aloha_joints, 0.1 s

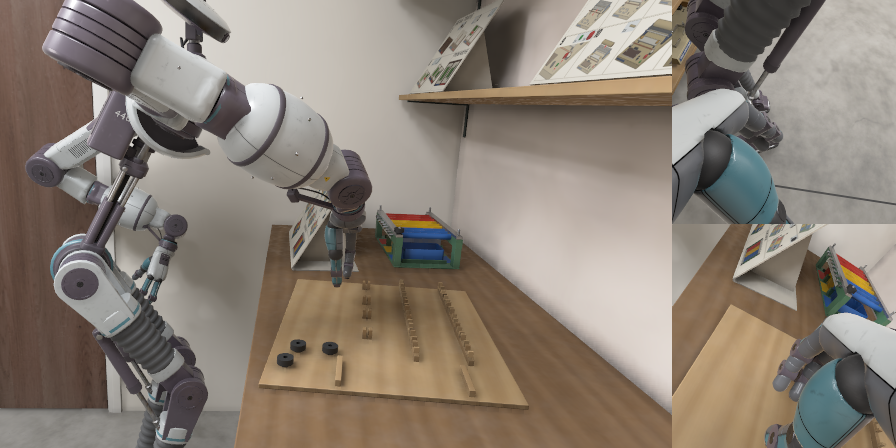R joints 88 117 -88 129 123 -40 -65, 348 -489 929, 1 0 -100, 59 81 1, 37, tips 21 29 153, 34 86 154, 9 86 154. L joints -34 35 8 128 50 -87 -62, -4 355 619, -53 33 -78, -1 92 39, 119, tips 21 14 152, 30 -130 154, 6 -130 154. Torso joints 455. Base. Camera -115 -1417 1280, 42 88 -23, 91 -42 6
[-0.601, 0.615, 0.138, 2.233, 0.865, -1.514, -1.075, 1.00, 0.021, 0.014, 0.152, 0.030, -0.130, 0.154, 0.006, -0.130, 0.154, 1.529, 2.049, -1.539, 2.259, 2.139, -0.699, -1.137, 0.31, 0.021, 0.029, 0.153, 0.034, 0.086, 0.154, 0.009, 0.086, 0.154, 0.455, 0.000, 0.000, 0.000]

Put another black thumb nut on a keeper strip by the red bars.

[-0.600, 0.615, 0.136, 2.231, 0.864, -1.516, -1.075, 1.00, 0.021, 0.014, 0.152, 0.030, -0.130, 0.154, 0.006, -0.130, 0.154, 1.587, 2.116, -1.628, 2.207, 2.208, -0.790, -1.322, 0.31, 0.021, 0.029, 0.153, 0.034, 0.086, 0.154, 0.009, 0.086, 0.154, 0.455, 0.000, 0.000, 0.000]
